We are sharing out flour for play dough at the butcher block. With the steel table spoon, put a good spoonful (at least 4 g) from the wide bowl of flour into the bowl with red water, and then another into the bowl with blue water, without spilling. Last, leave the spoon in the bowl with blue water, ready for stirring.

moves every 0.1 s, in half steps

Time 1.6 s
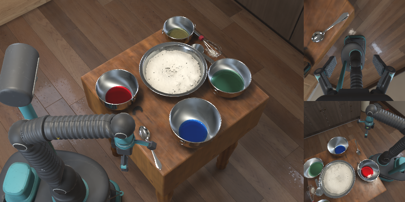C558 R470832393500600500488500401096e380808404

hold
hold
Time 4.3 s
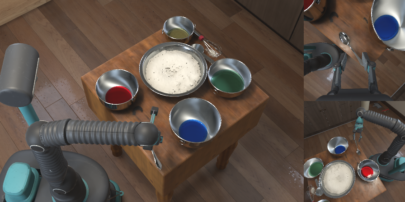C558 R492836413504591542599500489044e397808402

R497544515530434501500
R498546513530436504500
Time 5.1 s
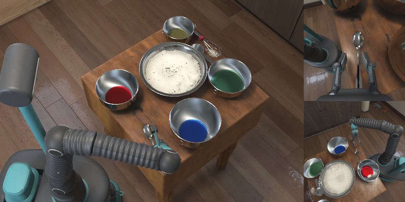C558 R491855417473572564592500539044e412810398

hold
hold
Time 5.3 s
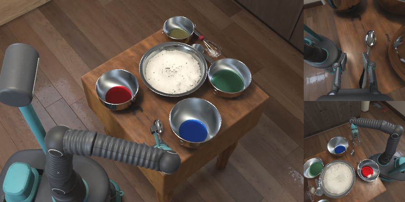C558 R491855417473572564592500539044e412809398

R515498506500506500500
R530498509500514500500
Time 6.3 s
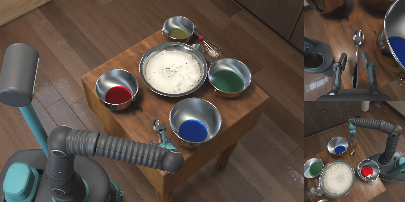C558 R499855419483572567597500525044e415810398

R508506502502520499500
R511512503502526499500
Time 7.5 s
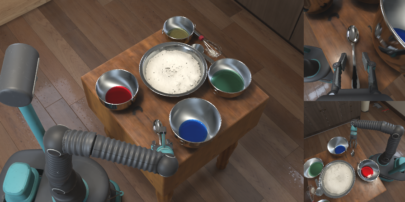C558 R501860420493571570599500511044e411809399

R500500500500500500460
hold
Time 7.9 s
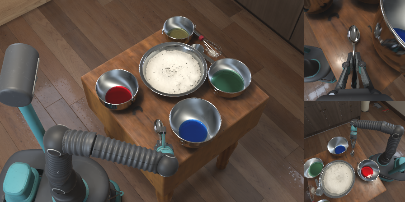C558 R501861420493571570599500511007e411809399

hold
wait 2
R499494503
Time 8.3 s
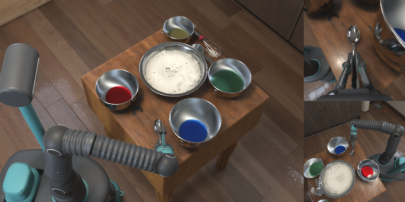C558 R501860420493571570599500511006e411809399

R499486507500502500500
R497464515500506500500
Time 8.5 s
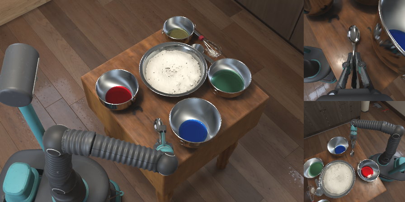C558 R501858421493571570600500510006e411809399

R492442523498512501500
R478420535493530499500
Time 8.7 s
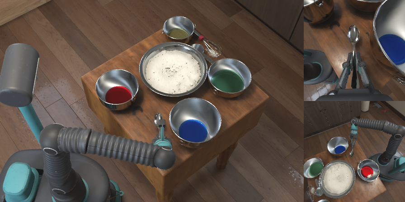C558 R500851424497572569600500503006e408809400

R467414548488546500500
R463420569487548501500
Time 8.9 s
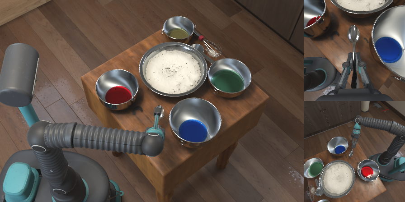C558 R496842430510576564599500485006e397808402

R472436589488544502500
R477448602486540503500
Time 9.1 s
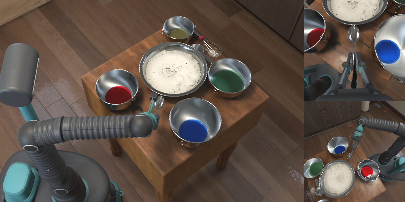C558 R493836440519580558595500469006e389808402

R477456607487538505500
R478466608486538508500
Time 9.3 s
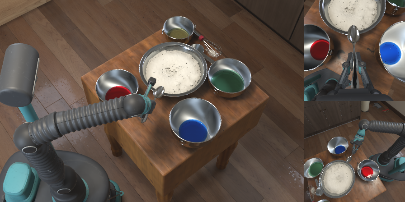C558 R490831452525583550590500456006e386808401

R477476607484536509500
R476488605482536512500
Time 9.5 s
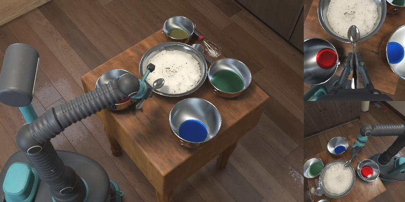C558 R488829463528587540583499444006e388808400

R476494600483536514500
R477504595482534517500
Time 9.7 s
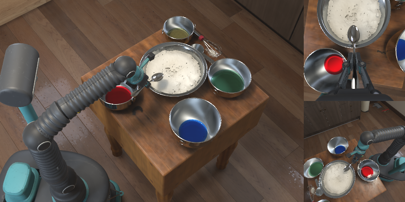C558 R485829474528591530575499434006e393808402

R479510585483532519500
R484512566488524516500
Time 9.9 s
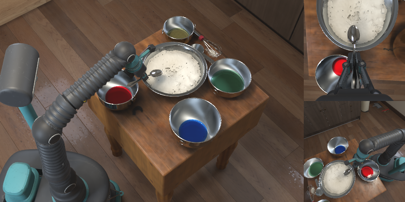C558 R483830481526594522568499427006e400808408

R490510540494514510500
R495506516498506505500
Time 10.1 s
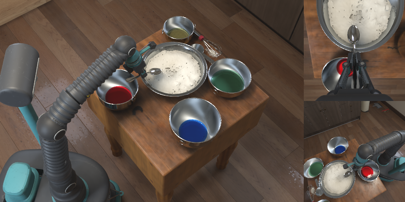C558 R482831486523596518564499423006e404809412

R498502505
R500500500500500500500
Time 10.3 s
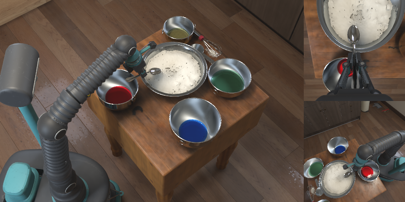C558 R482831486522596518563500423006e404809412

hold
R500500500
R505506504498500501500
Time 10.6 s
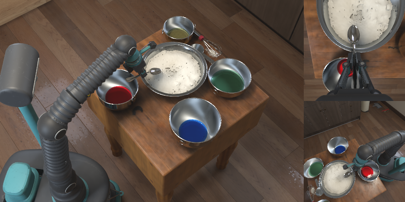C558 R482831486522596518563499423006e404809412

R510514513496500505500
R519528522493500508500
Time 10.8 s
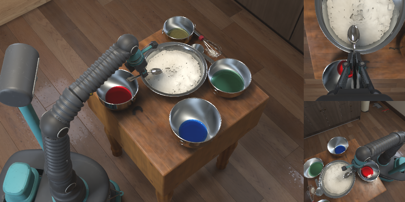C558 R483833487521596516563499423006e406809414

R525538529493500508500
R530540529
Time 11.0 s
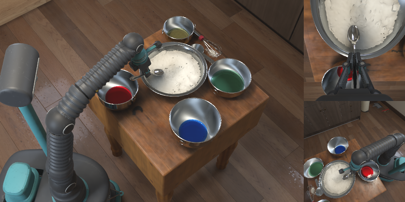C558 R487838491517598513563499423006e410810418

R528536526
R529532523503500496500
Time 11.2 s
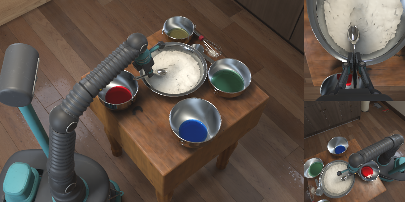C558 R490841494518598513563499423006e413811421

R530530525504500495500
R531524524504500495500
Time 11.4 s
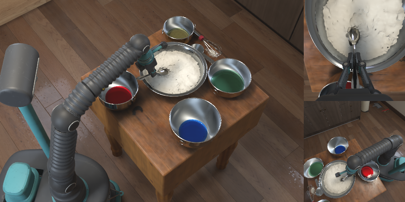C558 R493845497519597515563499423006e414812422

R532518525503500494500
R532512525507500492500
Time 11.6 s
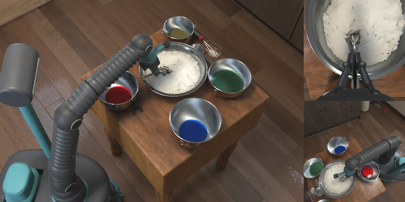C558 R496846499521596516563499423006e416813424

R531512526510500490500
R524506519513500486500
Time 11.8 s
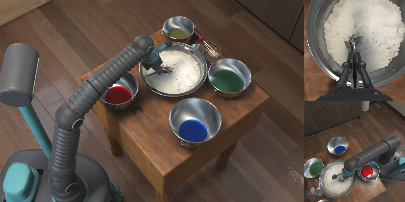C558 R499847502524595519563499423006e417813425

R516498512514500481500
R507482505517500477500
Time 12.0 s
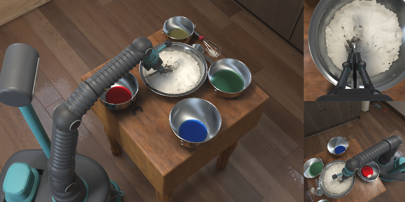C558 R501847503533591525563499423006e415812423

R501472502519500476500
R491464496520500478500
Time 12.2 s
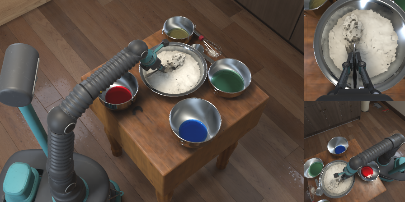C558 R501844503540586531563499422006e411811419

R483460494520498478500
R478460489516498480500
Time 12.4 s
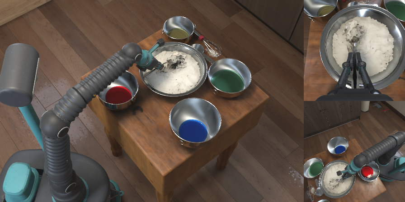C558 R499839503547580538564499423006e406809415

R474462487514500483500
R478472489510500490500
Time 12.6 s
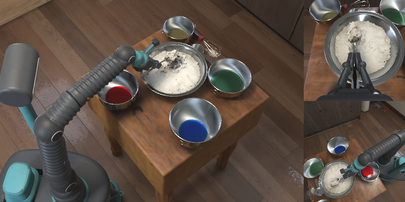C558 R496836501551575541563499423006e401808410

R484480493506500494500
hold
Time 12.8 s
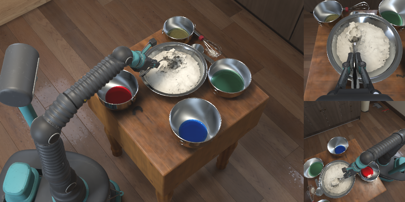C558 R495834501552574542564500423006e399808408

hold
R500500500
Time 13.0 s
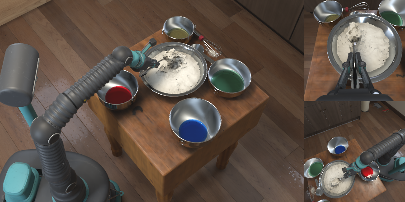C558 R495834501552574542564500423006e399808408

hold
hold
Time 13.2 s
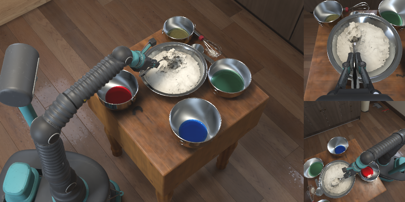C558 R495834501552574542563500423006e399808408

hold
hold
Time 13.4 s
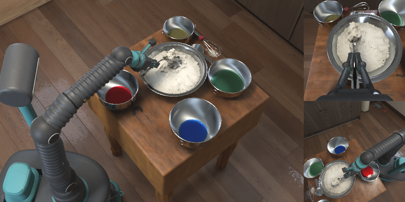C558 R495834501552574542563500423006e399808408

hold
hold
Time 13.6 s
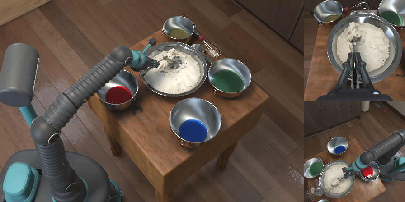C558 R495834501552574542563500423006e399808408

hold
R493498495501500497500
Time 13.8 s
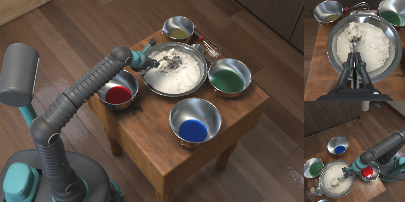C558 R495834501552574542563499423006e399808408

R484496488
R468494479502496499500
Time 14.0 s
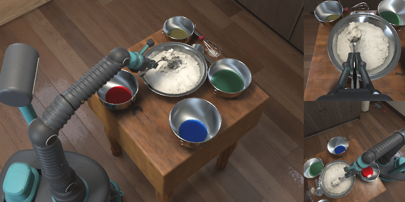C558 R493834499553573543564499423006e397808406

R454494471
R439490461500494500500
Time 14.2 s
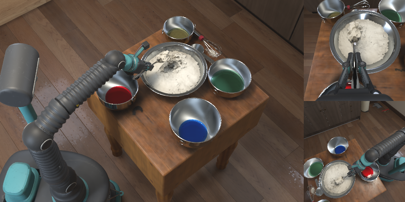C558 R487833496552573544565499424006e393808402

R431492454500494500500
R424494450500494500500
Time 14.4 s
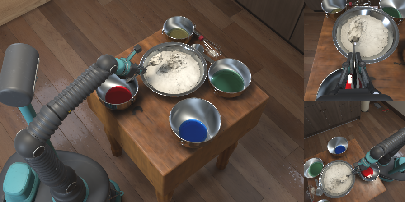C558 R479832490551573546567499426006e387808395

R423496451498494501500
R423498451499494503500
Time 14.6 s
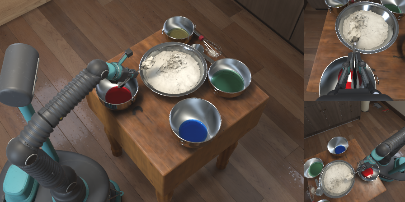C558 R471832485550573546569499427006e381809388

R424500450500494504500
R422500450499494507500
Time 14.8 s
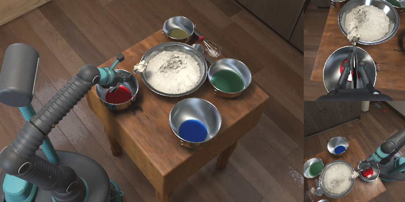C558 R462832480548574548570500429006e376811381

R420500451500494512500
R422500450500496516500
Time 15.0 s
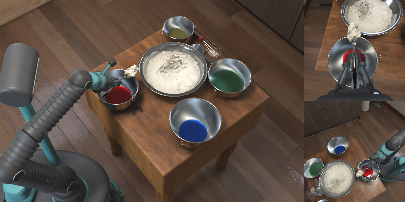C558 R454832474544576549571504430006e371814375

R426500454500498521500
R443502463502498524500
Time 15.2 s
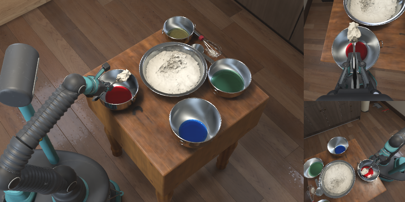C558 R446832469538578549571509430006e368816370

R460502474505500529500
R477502483511506540500
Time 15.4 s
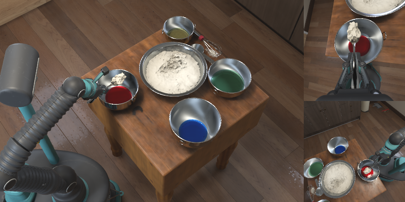C558 R442833467529581551569519430006e365817369

R487500489518510549500
R495500491528514558500
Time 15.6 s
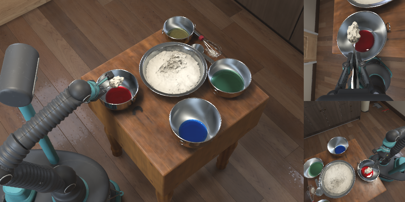C558 R441833466515581557560538430006e361817374

R498500492534520561500
R500502496535522563500
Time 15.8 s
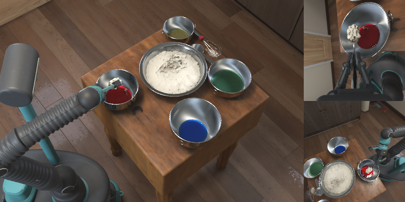C558 R441833465502575566543559432006e358816382

R500502496535524563500
R503504496537528562500
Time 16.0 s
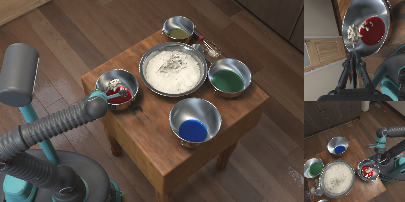C558 R441833464492565576521575438006e357816388

R501504497536530560500
R502506499535530558500
